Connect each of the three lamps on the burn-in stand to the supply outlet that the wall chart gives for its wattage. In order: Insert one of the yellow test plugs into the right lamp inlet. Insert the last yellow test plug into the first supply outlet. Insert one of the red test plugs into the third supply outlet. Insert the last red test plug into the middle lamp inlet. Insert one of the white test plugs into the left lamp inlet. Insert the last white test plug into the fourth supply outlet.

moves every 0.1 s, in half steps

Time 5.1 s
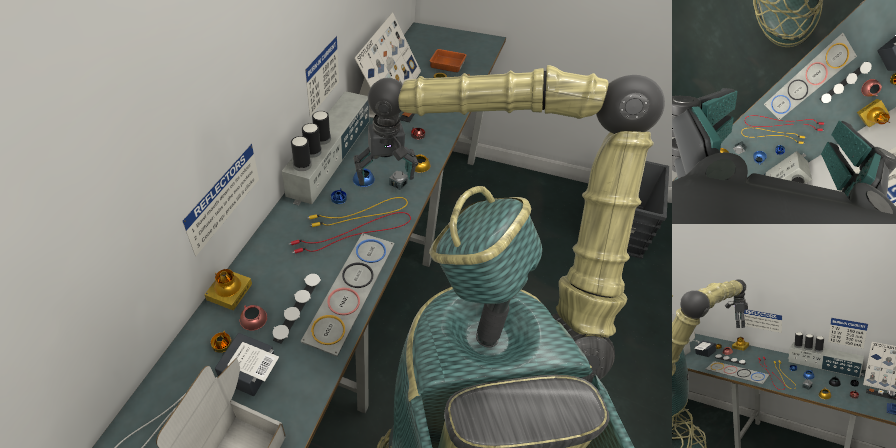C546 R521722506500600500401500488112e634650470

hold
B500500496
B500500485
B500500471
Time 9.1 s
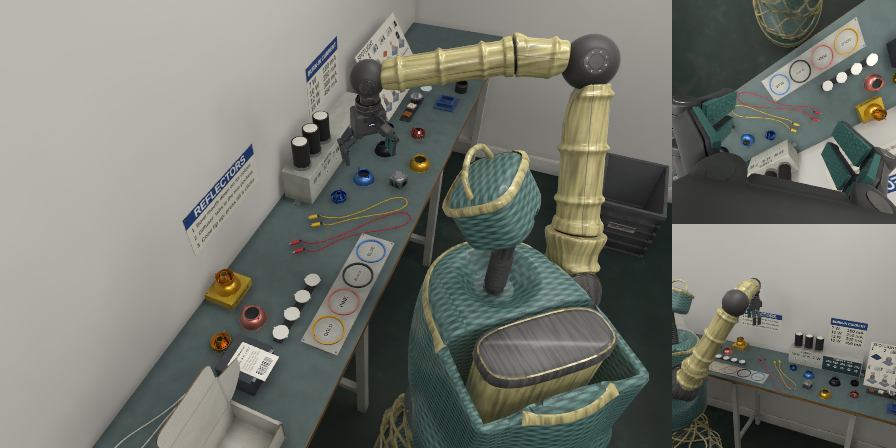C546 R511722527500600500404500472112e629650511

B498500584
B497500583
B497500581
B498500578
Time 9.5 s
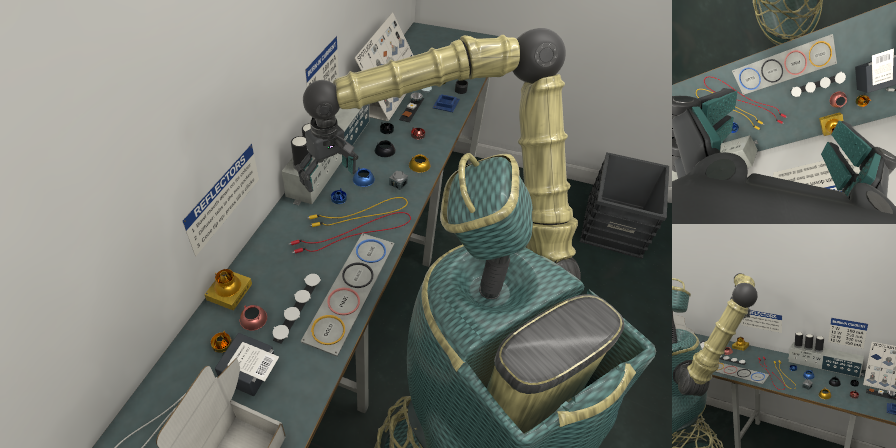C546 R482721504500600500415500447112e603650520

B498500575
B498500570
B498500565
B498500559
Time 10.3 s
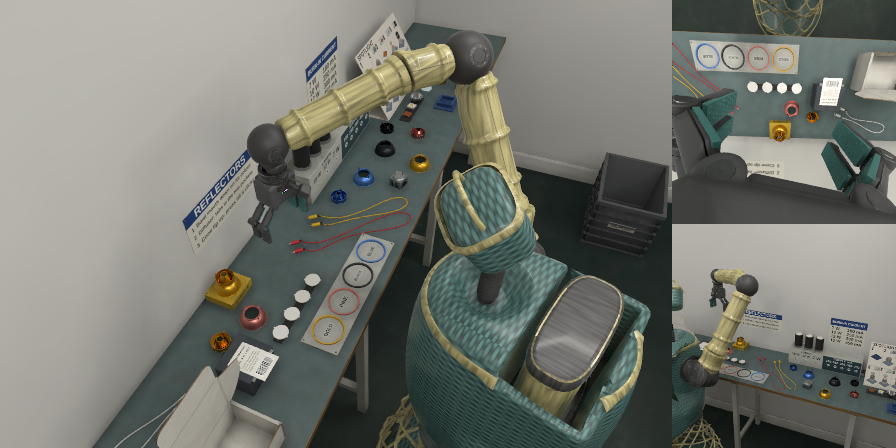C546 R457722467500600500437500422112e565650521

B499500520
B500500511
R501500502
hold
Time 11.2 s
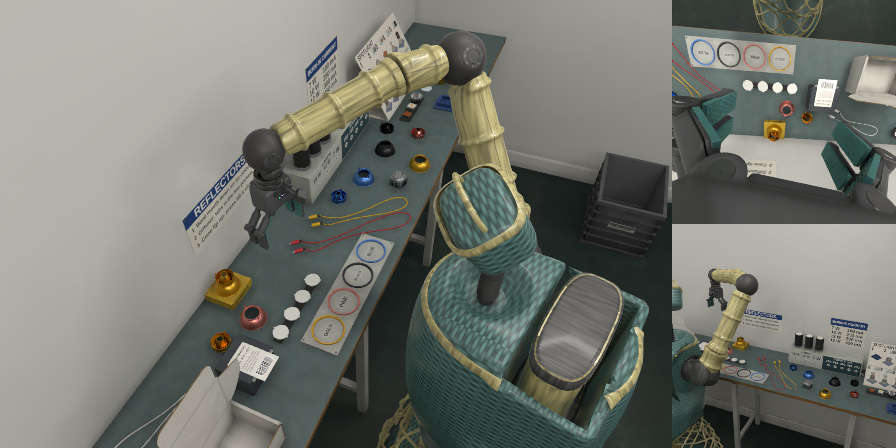C546 R456722464500600500440500420112e561650520

R500506510502500500500
R500516527508500502460
R498534551519498506500
R496548571530494511500e515490489
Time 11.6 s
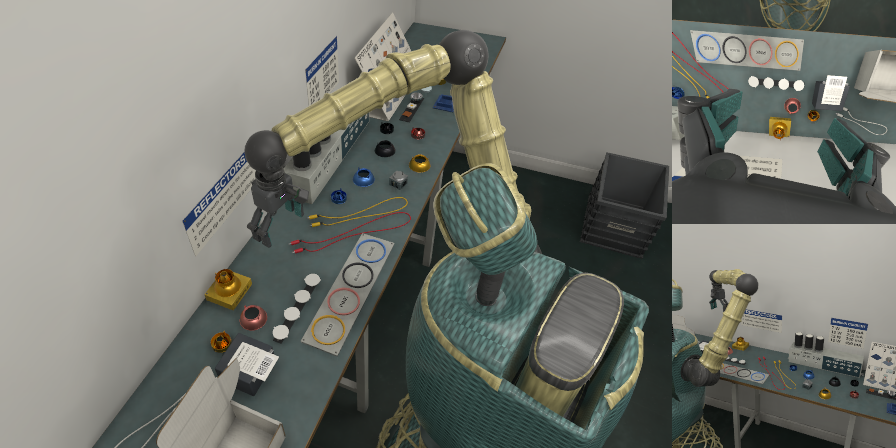C546 R456725470498600506440504420094e562650520

R496562589539492511500e516488485
R497570602542490512500e514488483
R504576608539488509500e513494497
R512574608530486505500e511504515
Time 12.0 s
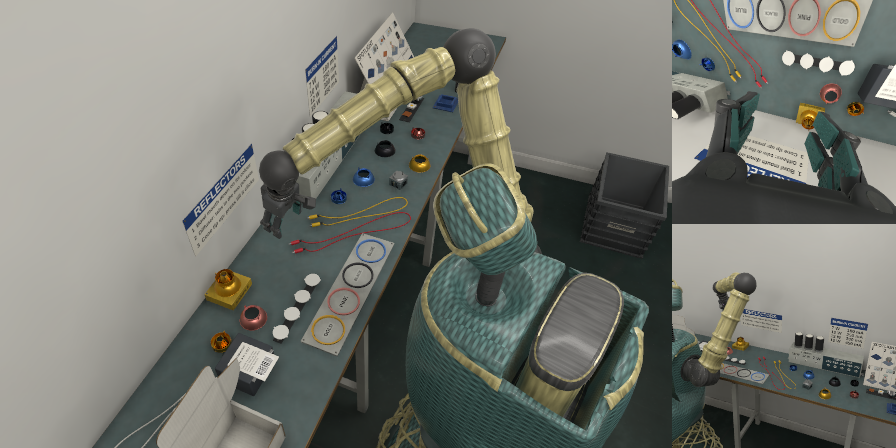C546 R455740490489594533445522420072e565648519

R518576609518484500500e514516538
R522576608510482494500e515528559
R525576606502480490500e519540576
R527576605496478489500e525548588
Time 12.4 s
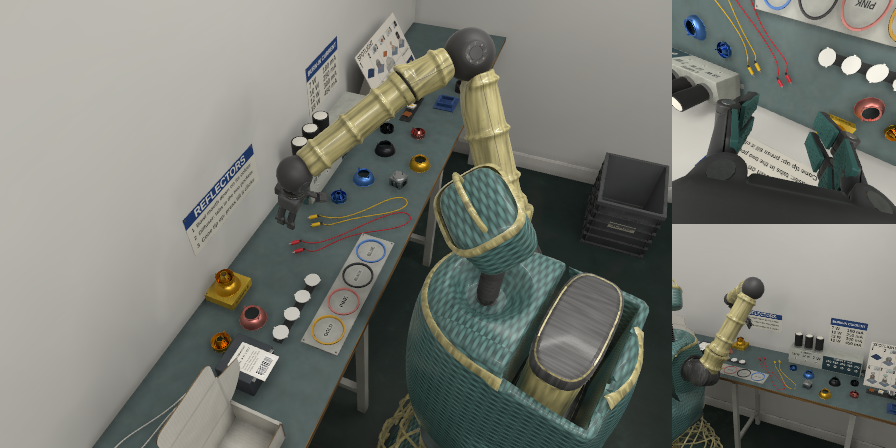C546 R459756513487591539456530415072e568654531

R529576603493476488500e530558593
R529574603489474485500e531566596
R525574602487472485500e531574596
R523574604487472485500e532578592
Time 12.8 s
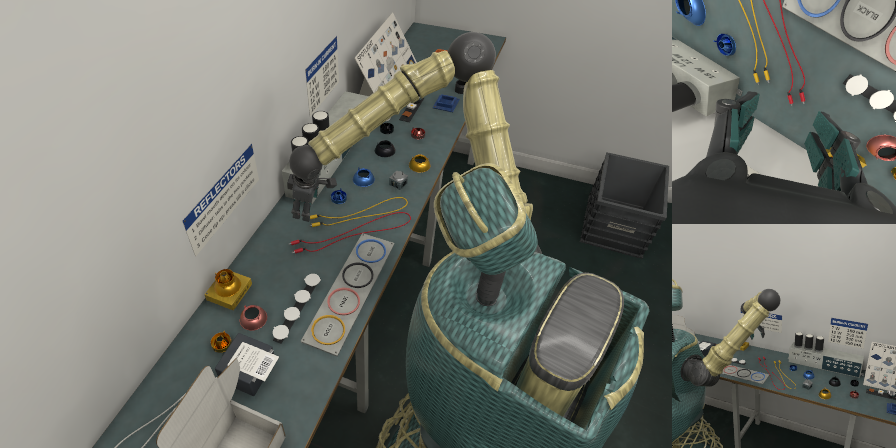C546 R464770533489595530474527407072e575668551

R521576605487470485500e530582585
R517576603485466486500e527584576
R516576598484466488500e523582567
R513576593486468489500e517580559
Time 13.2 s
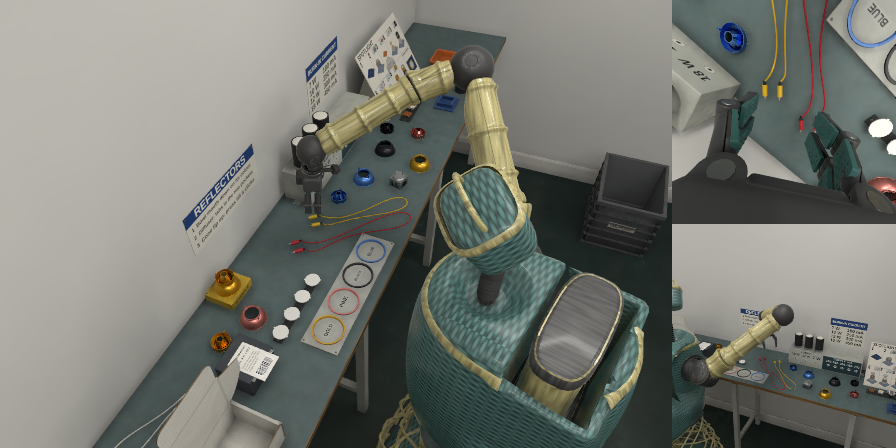C546 R469789558495599516502516401072e581686568

R511572578490472491500e509572549
R506566561491476494500
R505556542495482497500
R502548525497490497500
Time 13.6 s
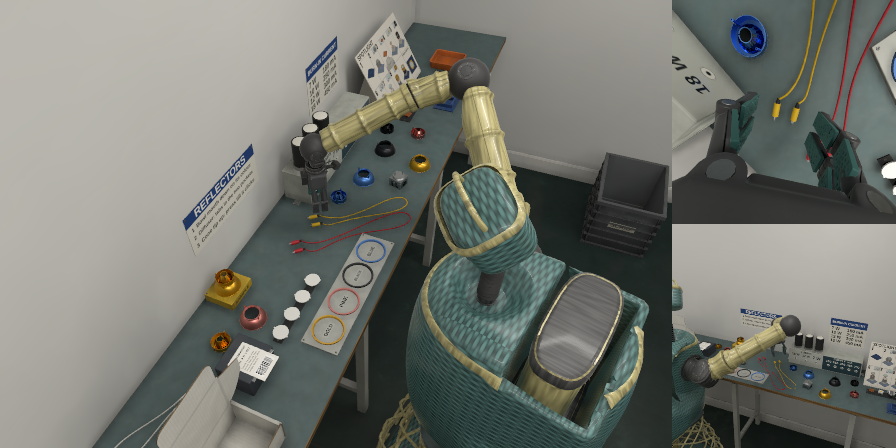C546 R471803573498600507521508403072e582699577

R501534513
R499520504500498500500
R500508500
hold
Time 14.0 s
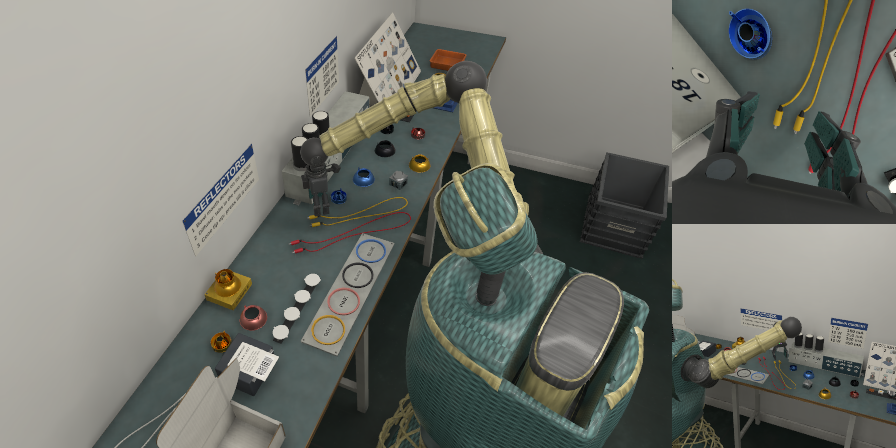C546 R471809574499600507523507403072e580701578

hold
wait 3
R499500498
hold
hold
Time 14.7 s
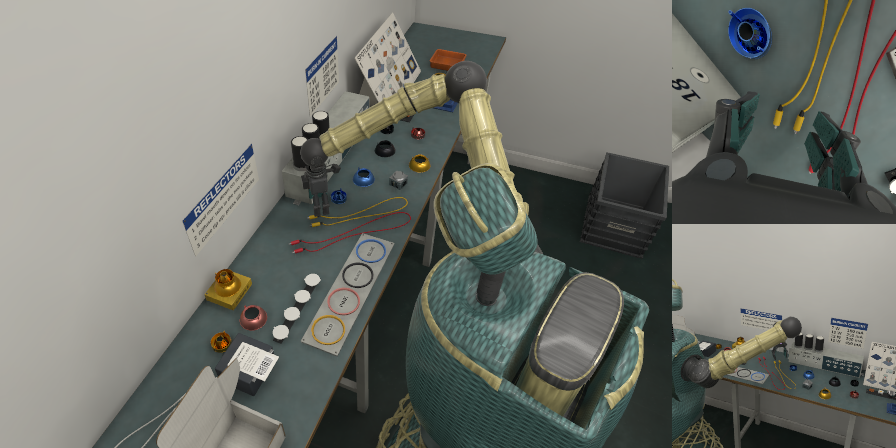C546 R471809574498600507523507403072e580701578

hold
R498510500498506500460e497512505
R495524503496514499460
R493544504492520500460
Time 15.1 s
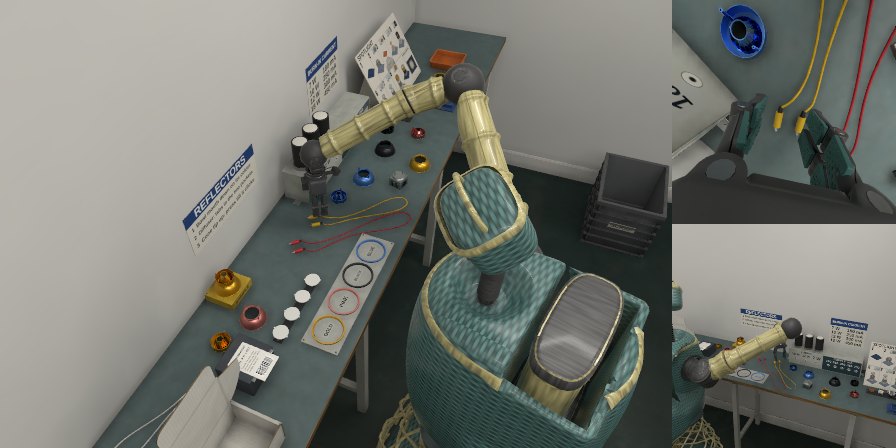C546 R470812575499600505517505402041e579703579

R491554504490522500476
R495552503492518498500
R498540501e486522507
R500528498e494518507
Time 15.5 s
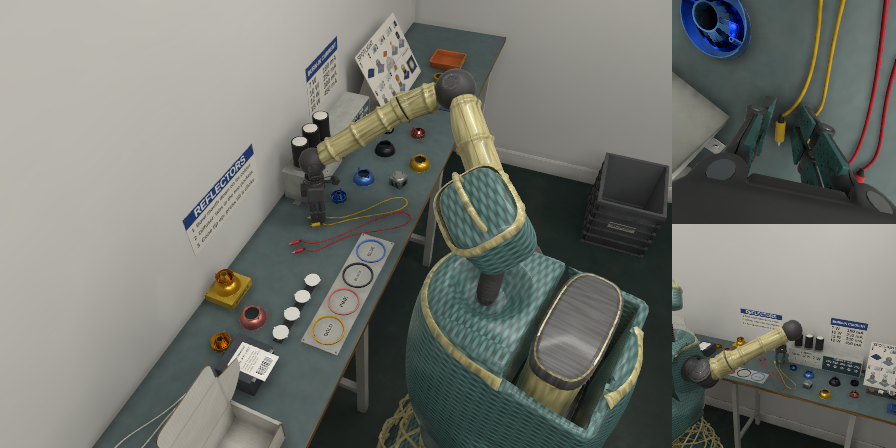C546 R469823575500600500507500400032e575708580

R500516498
hold
hold
R500504500500500500470
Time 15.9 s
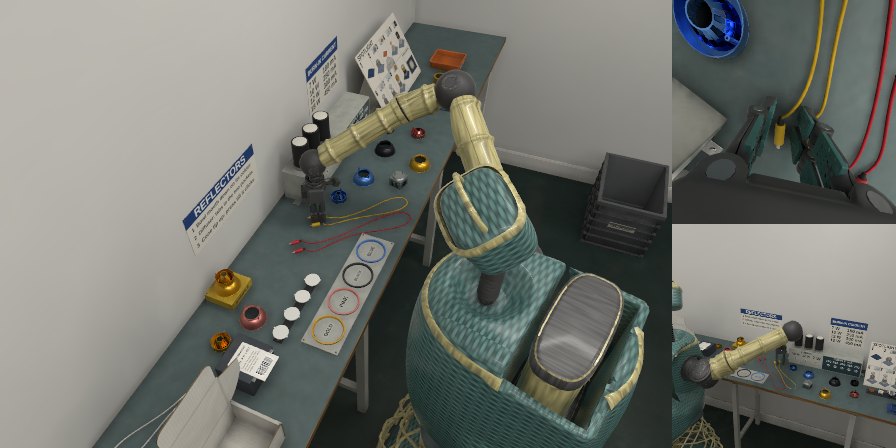C546 R469824575500600500507500400027e575710581

hold
hold
R499504498
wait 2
R499492498
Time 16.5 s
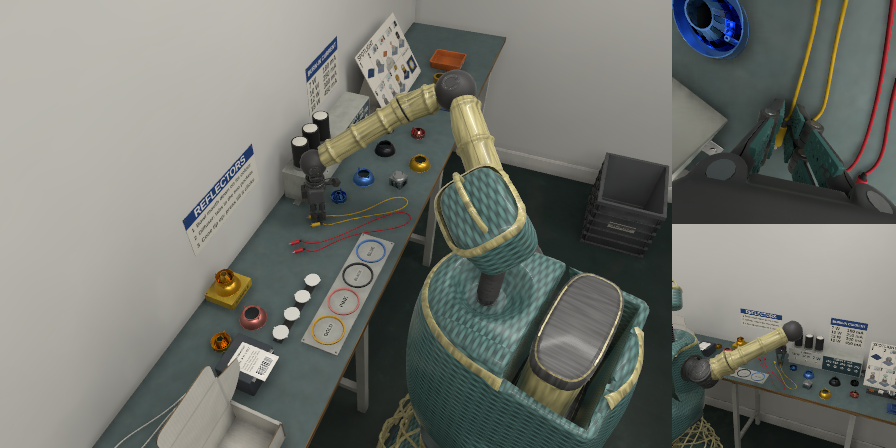C546 R469824575500600500506500400011e575710581

R500474498500502500500
R507444497500504500500
R517418498500510498500e537468492
R533398499499518498500
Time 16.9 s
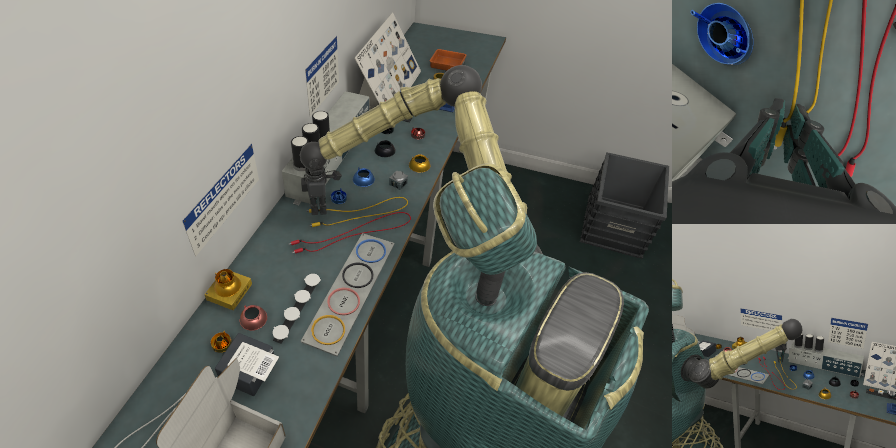C546 R471813575500600500503500400011e579705579

R546392505497526497500
R556394515497528495500e573464486
R557402528495526495500
R551420545495520495500
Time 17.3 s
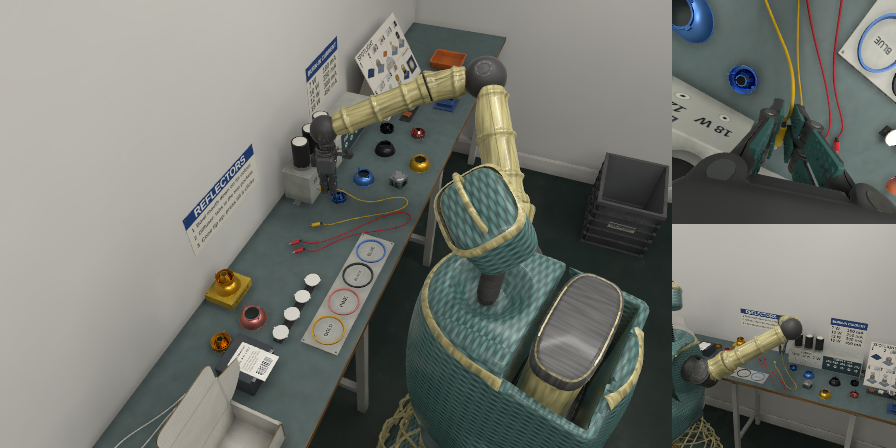C546 R482791578501600498484498401011e595697577

R544440557497516495500
R539462571499514496500e536504502
R536478582501514496500e531516507
R537498599500514498500e526524512
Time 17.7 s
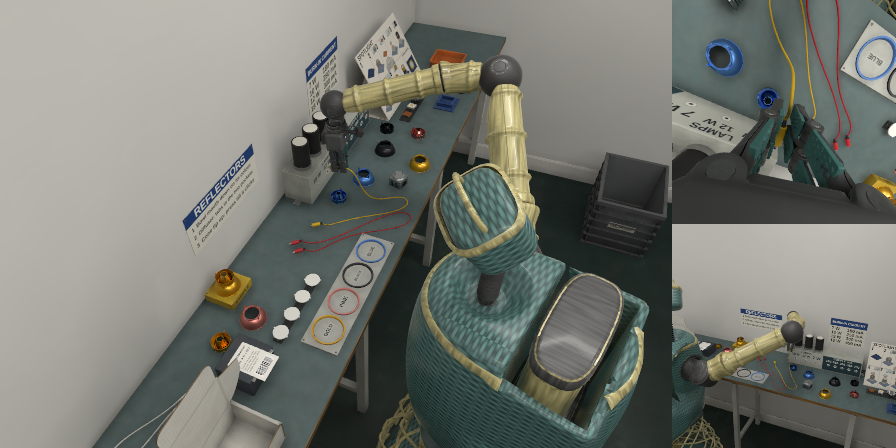C546 R490782593503600496473497404011e604698577

R538518609502514500500e520526513
R540536612504512501500e519532515
R539550606506512501500e517536516
R539564597506512501500e514538518
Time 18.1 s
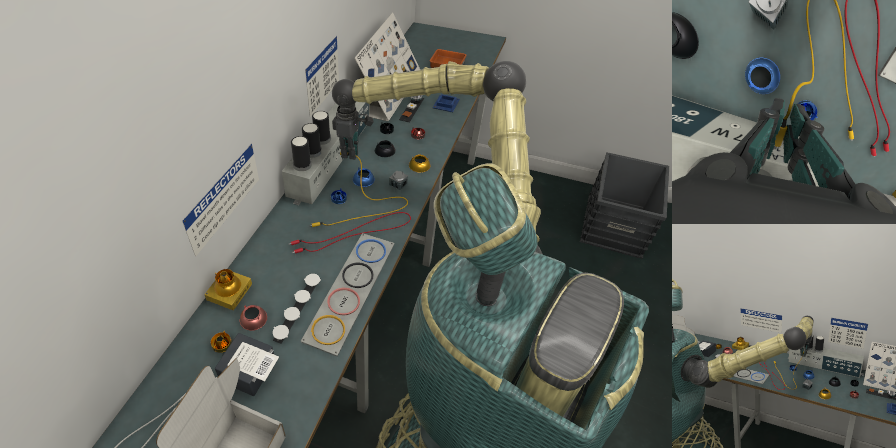C546 R498787613502600496465497406011e608705580

R533572586505510503500e510538517
R523574567505506503500e503536515
R513570548506504501500e495532513
R503560530504504501500
